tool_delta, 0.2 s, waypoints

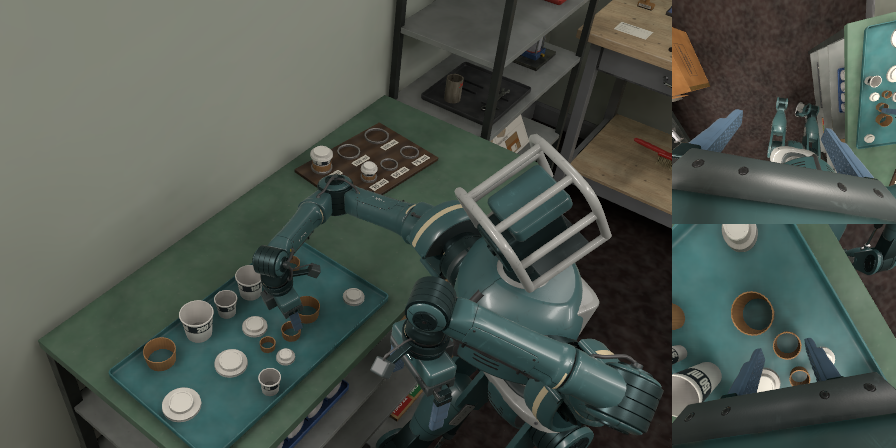R -73 1352 1158, 19 98 11, 48 0 -88, 57. L 150 994 698, 0 100 0, -44 0 90, 110. Base. Camera 1422, 2 67 74, 100 -2 0

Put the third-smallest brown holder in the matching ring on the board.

R496502510500499500500 L500500500 B500500500
